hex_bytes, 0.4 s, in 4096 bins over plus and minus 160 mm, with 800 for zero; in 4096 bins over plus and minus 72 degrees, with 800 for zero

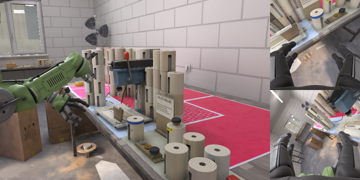R -266 113 1040, -18 14 97, 63 78 0, 126, tips 18 -74 147, 18 74 147, -18 74 147, -18 -74 147. L -268 338 998, 80 59 12, -4 26 -97, 106, tips 18 61 146, 18 -61 146, -18 -61 146, -18 61 146. Base. Camera 466, -1 22 98, 100 2 0

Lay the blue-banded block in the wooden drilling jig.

7A08F98357666875A700080080080080080080080080080080080080084E88980B7E6711C25293800800800800800800800800800800800800800800800
